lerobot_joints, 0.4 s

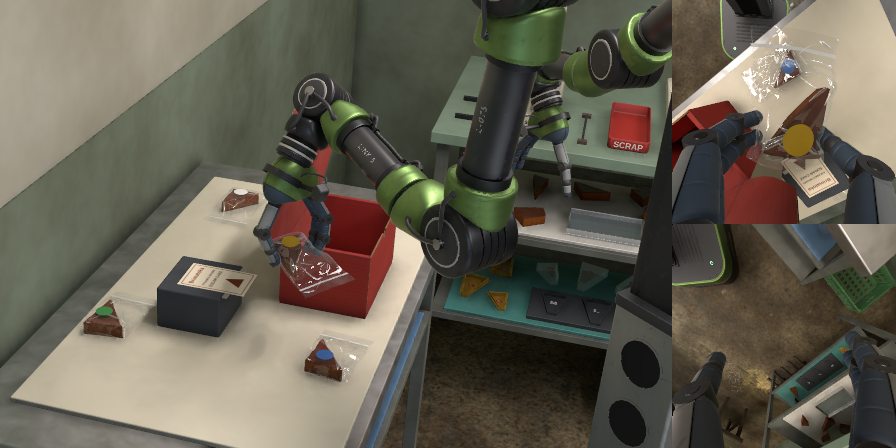R joints 18 39 38 -13 -115 -20, 574 -406 960, 0 0 -100, 100 0 0, 126, tips 0 -75 146, 12 74 147, -12 74 147. L joints 2 0 109 -40 -110 -108, 427 289 1037, -13 -6 -99, 0 100 -6, 54, tips 0 40 145, 12 -32 147, -12 -31 147. Torso joints 820. Base. Camera -826 1155 1849, 72 -54 -45, -57 -82 6
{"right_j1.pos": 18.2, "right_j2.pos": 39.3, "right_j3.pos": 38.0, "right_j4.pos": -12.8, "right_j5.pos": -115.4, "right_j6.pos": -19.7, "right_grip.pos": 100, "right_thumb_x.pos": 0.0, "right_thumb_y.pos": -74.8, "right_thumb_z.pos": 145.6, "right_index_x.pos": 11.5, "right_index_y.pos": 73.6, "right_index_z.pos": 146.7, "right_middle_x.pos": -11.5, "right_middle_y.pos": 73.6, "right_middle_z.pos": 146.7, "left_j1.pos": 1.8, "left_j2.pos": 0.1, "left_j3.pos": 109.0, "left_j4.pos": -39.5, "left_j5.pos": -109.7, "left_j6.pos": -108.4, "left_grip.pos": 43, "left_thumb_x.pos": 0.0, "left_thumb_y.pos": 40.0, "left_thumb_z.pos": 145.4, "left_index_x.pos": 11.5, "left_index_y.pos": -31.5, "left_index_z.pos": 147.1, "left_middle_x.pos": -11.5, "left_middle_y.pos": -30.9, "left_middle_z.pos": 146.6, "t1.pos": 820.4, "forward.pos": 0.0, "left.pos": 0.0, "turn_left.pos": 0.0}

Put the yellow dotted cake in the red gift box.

{"right_j1.pos": 18.2, "right_j2.pos": 39.4, "right_j3.pos": 37.9, "right_j4.pos": -12.8, "right_j5.pos": -115.3, "right_j6.pos": -19.7, "right_grip.pos": 100, "right_thumb_x.pos": 0.0, "right_thumb_y.pos": -74.8, "right_thumb_z.pos": 145.6, "right_index_x.pos": 11.5, "right_index_y.pos": 73.6, "right_index_z.pos": 146.8, "right_middle_x.pos": -11.5, "right_middle_y.pos": 73.6, "right_middle_z.pos": 146.8, "left_j1.pos": -15.3, "left_j2.pos": 6.0, "left_j3.pos": 105.7, "left_j4.pos": -36.4, "left_j5.pos": -103.4, "left_j6.pos": -117.3, "left_grip.pos": 31, "left_thumb_x.pos": 0.0, "left_thumb_y.pos": 37.0, "left_thumb_z.pos": 145.2, "left_index_x.pos": 11.5, "left_index_y.pos": -29.0, "left_index_z.pos": 146.8, "left_middle_x.pos": -11.5, "left_middle_y.pos": -29.1, "left_middle_z.pos": 146.7, "t1.pos": 820.4, "forward.pos": 0.0, "left.pos": -0.2, "turn_left.pos": 0.0}
